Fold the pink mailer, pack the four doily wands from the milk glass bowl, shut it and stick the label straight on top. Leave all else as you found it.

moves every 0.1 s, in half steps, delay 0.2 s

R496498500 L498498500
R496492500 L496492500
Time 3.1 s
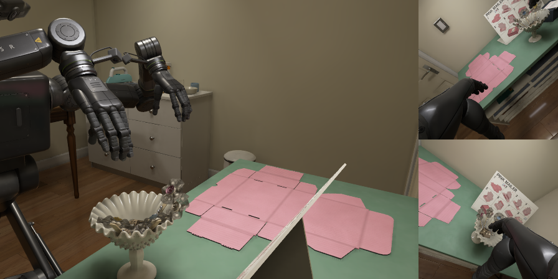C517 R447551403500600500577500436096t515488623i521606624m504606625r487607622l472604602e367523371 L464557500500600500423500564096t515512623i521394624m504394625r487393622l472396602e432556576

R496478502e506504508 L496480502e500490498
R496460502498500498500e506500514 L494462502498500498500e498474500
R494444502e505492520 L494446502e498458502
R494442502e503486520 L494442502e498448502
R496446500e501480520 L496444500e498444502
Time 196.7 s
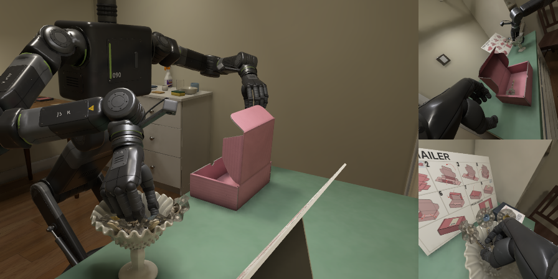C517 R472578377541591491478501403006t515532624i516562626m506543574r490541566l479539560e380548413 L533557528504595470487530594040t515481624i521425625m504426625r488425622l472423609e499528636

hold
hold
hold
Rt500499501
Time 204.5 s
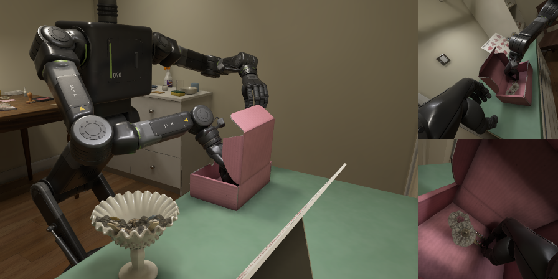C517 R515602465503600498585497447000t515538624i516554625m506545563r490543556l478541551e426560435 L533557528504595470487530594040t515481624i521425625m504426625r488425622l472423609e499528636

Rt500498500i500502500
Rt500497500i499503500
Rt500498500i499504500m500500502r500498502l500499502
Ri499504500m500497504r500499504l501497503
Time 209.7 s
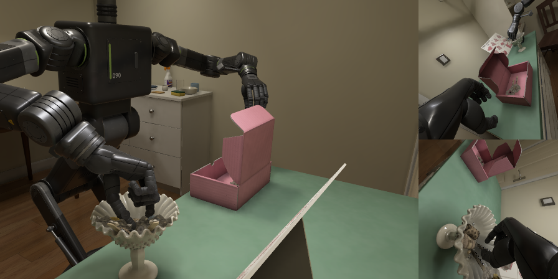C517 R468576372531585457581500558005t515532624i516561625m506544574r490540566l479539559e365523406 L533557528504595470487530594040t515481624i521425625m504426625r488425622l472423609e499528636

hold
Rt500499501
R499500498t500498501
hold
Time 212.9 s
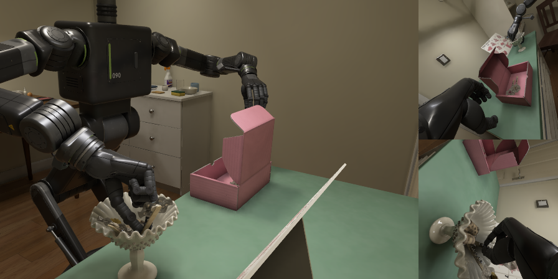C517 R470574369538575446582500557000t515539624i516556625m506544566r490541559l479541554e363523407 L533557528504595470487530594040t515481624i521425625m504426625r488425622l472423609e499528636

R507418512502504499500
R512430539511512498500
R521446569518520499500t501504499m500500501
R529466599523528500500
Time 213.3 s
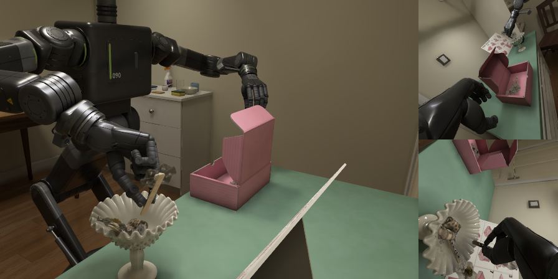C517 R471560369538574444583499556000t515539624i516556625m506544566r490541559l479541554e362520406 L533557528504595470487530594040t515481624i521425625m504426625r488425622l472423609e499528636

R537478616528534500500
R540488628531538498500t501505499i501495499
R543488633533542497500t501506498i501494498m500500499r500501499l500500499
R542490631531542498500t501507498i501492498m500500498r500501498
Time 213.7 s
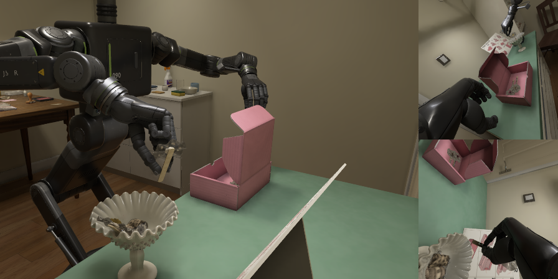C517 R477555388529582450592492539000t515539624i516556625m507544567r490541559l479541554e363519406 L533557528504595470487530594040t515481624i521425625m504426625r488425622l472423609e499528636

R542492631532540499500t501508497i501491497m500500497l500501498e587538494
R539502631532540499500t501509497r499501498e600542500
R538514629531540498500t502510496i502490496m500501498e607546508
R539528626531540498500r500501498l500500499
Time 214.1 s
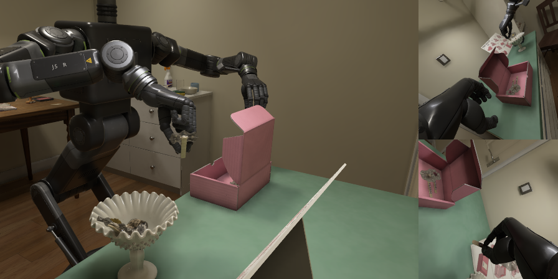C517 R484553414518591462598485511000t516539624i516556625m507544565r490542558l478541552e376525405 L533557528504595470487530594040t515481624i521425625m504426625r488425622l472423609e499528636

R537538623531538498500r500501499
R537544623531538500500
R534548622529538499500
R535548624529538499500t501508497i501493497m500500499
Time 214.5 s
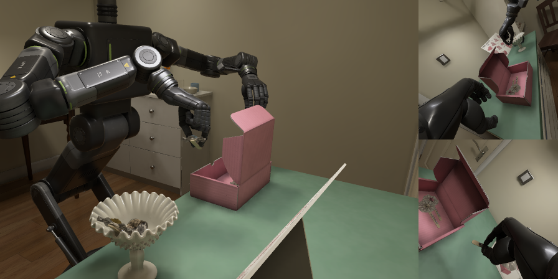C517 R491559438512597477597484483000t516539624i517555625m507545563r490543556l478542551e397535407 L533557528504595470487530594040t515481624i521425625m504426625r488425622l472423609e499528636

R533548618529536499500t501509497i501492497e595560573
R522532583521526499500t501510497i501491497
hold
hold
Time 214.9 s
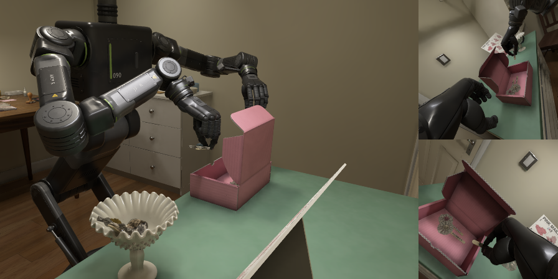C517 R497568459509599492591488460000t516539624i517556625m507545563r490543556l478542551e417548419 L533557528504595470487530594040t515481624i521425625m504426625r488425622l472423609e499528636

Rt501506499i501494498
Rt500503500i500496499m500499501
R500498500t500503499m500499502r500499502l501500501
Rm500499503l501499502
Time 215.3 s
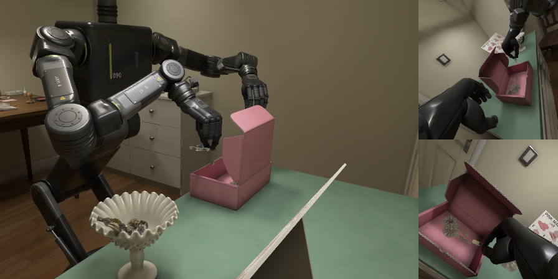C517 R498570464509599495588490454000t516539624i516556625m507545563r490543556l478542551e420550423 L533557528504595470487530594040t515481624i521425625m504426625r488425622l472423609e499528636

Rt501504498m500500503r500499502
hold
R500502500
R518518515501504502500
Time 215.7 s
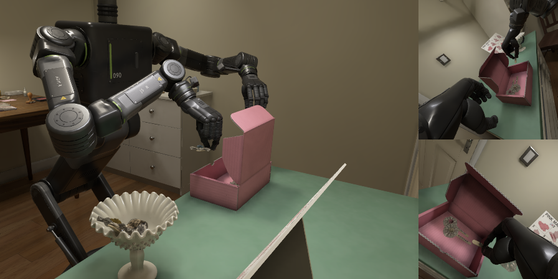C517 R499570464509599495588490454000t516538624i516556625m507544565r490542558l479541553e420550423 L533557528504595470487531594040t515481624i521425625m504426625r488425622l472423609e499528636

R541540534502506503500
R559554548503508505500
R563558551503508505500i501496498r500500501l500500501
R557558545503508505500t500506499i501494498
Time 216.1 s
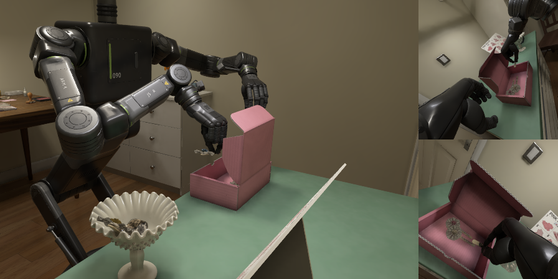C517 R503574468507600496587492452000t516538624i516556625m507544566r490542558l479541553e424552426 L533557528504595470487530594040t515481624i521425625m504426625r488425622l472423609e499528636

R547560535503508505500t500507498m500500499r500500499l500500499e536512548
R536562521504506507500t501508497i501493497m500500498r500501498l500501498
R525564511508502509500t501509497i501491497m500500497
R515562502508500509500t501510497i502490496r500501498
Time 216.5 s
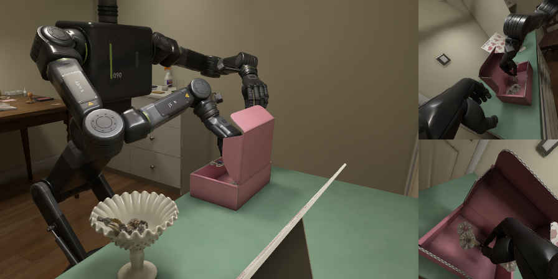C517 R513585475503600497585496448000t516539624i516556625m507545566r490542559l478541554e433556437 L534557529504595470487530594040t515481624i521425625m504426625r488425622l472423609e499528636

R509554499506500506500
R503546498502500503500l500500499
R499540498t501506498i501494498
R497526499t501503499i500497499l501500500
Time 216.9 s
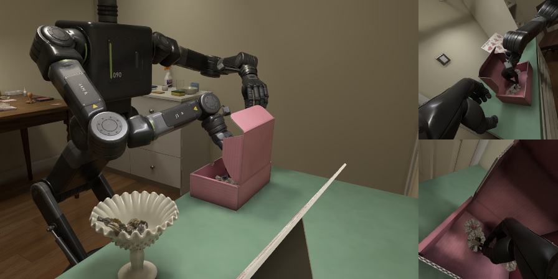C517 R517598477497600502585504447000t516539624i517555625m507545563r490543556l478541552e434558441 L533557528504595470487530594040t515481624i521425625m504426625r488425622l472423609e499528636

Rm500500502r500499501l501500501
Rt499504499r500499502l501499502
Rm500500502r500499502
hold
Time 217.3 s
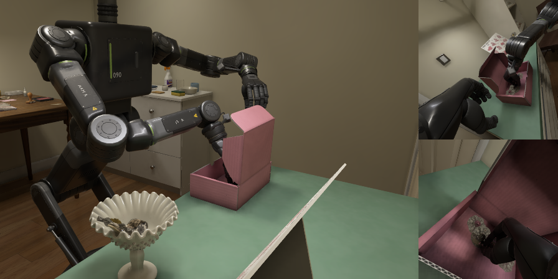C517 R517602477496600502585504447000t516538624i516556625m507544564r490542557l478541552e433560443 L533557528504595470487531594040t515481624i521425625m504426625r488425622l472423609e499528636

hold
hold
hold
R496498498
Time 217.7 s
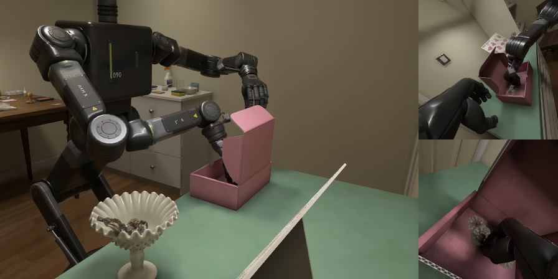C517 R517602477496600502585504447000t515538624i516556625m507544566r490542558l479540553e433560443 L533557528504595470487530594040t515481624i521425625m504426625r488425622l472423609e499528636

hold
Rm500500501r500500501l500500501
hold
hold
hold
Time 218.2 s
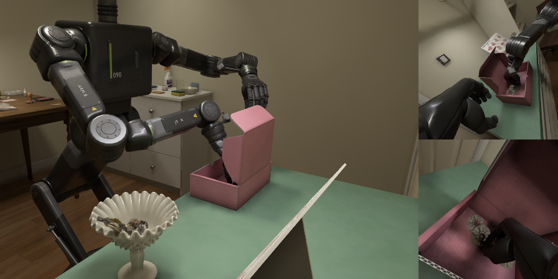C517 R517602477496600502585504447000t515538624i516556625m507544566r490542559l479540553e433560442 L533557528504595470487530594040t515481624i521425625m504426625r488425622l472423609e499528636

hold
hold
hold
Rt501504499m500499501
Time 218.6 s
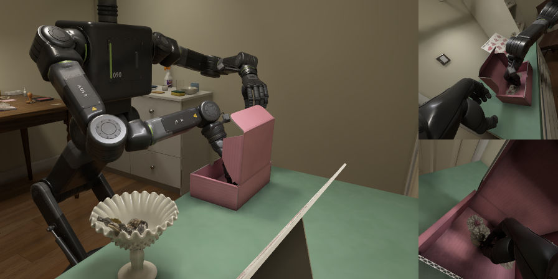C517 R517602477496600502585504447000t515538624i516556625m507544566r490542559l478540554e433560442 L533557528504595470487530594040t515481624i521425625m504426625r488425622l472423609e499528636

Rt501500499i500500499m500500502r500500502l500500502
Rt500495500i499504500r499501504l501498503
Rt500494500i499505500m500498505r500498506l501498504
Rt500494501i499505501r500498504
Rt500497500m499499504r500498503l500500502
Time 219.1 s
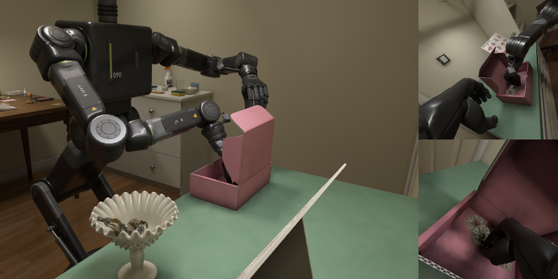C517 R517602477496600502585504447000t515536624i516558625m507544568r490542562l479539556e433560442 L533557528504595470487530594040t515481624i521425625m504426625r488425622l472423609e499528636

Rr500500501
hold
Rm500501501l500500501
Rm500501501
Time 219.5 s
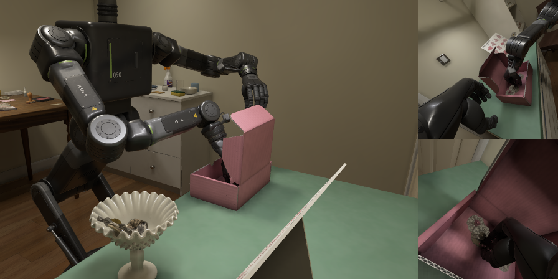C517 R517602477496600502585504447005t515532624i515562626m506543573r490540566l479539559e433560442 L533557528504595470487530594040t515481624i521425625m504426625r488425622l472423609e499528636

R496484500499500498500
R489456504497500495500
R480426505495498491500e502482480
R469412500494496490500e499476471
R458408488495494491500e490474460
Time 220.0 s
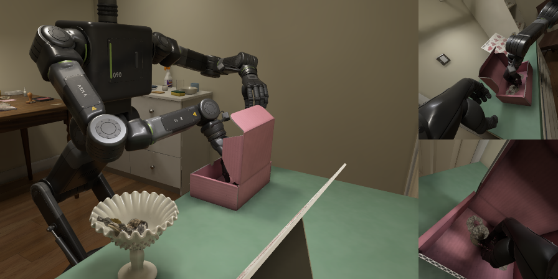C517 R516599477498600501585503447006t515532624i515562626m506544574r490540566l478539560e433560442 L533557528504595470487530594040t515481624i521425625m504426625r488425622l472423609e499528636

R446410472496490493500e476474449
R441412452495488496500e466468439
R440422431491486501500e455460434
R446430411486486504500e450454432
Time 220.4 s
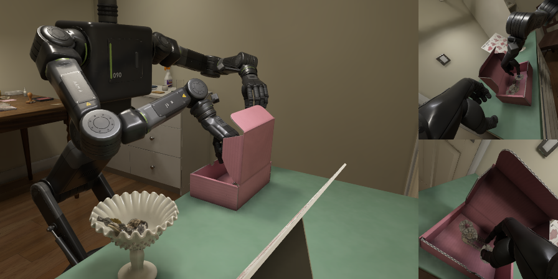C517 R510583475504600498587495450006t515532624i515562626m506544574r490540566l478539560e431556435 L533557528504595470487531594040t515481624i521425625m504426625r488425622l472423609e499528636

R451438396484486508500e444448431
R456442384480488510500
R457446381480488510500
R456450380480488510500
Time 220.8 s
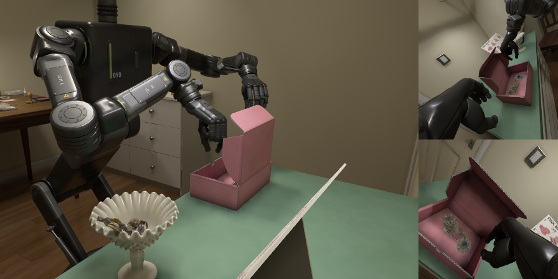C517 R501571462504600491590493458006t515532624i515562626m506544574r490540566l478539560e421547422 L533557528504595470487531594040t515481624i521425625m504426625r488425622l472423609e499528636

R453456379480488510500
R450466378480488510500
R446474376480488510500e406452463
R444482375482490509500e398454470
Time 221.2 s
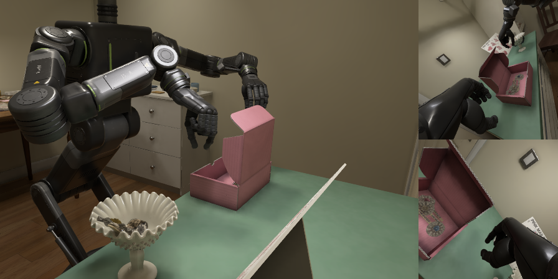C517 R491560437498597477594494467006t515532624i515562626m506544574r490540566l478539560e408538411 L533557528504595470487531594040t515481624i521425625m504426625r488425622l472423609e499528636

R443488374481490507500
R442492376481490507500
R440496377482490509500
R441494379484490508500
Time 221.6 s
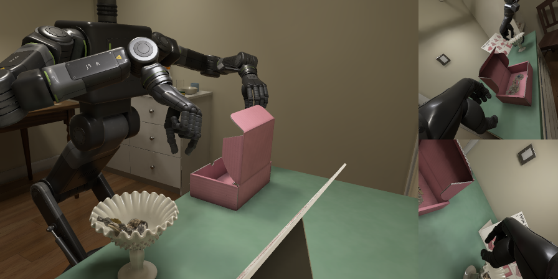C517 R481556413495593465597496475006t515532624i515562626m506544574r490540566l478539560e389529405 L533557528504595470487531594040t515481624i521425625m504426625r488425622l472423609e499528636

R444498380484490508500
R450506390485490507500
R460520410487492506500
R470538431490496503500
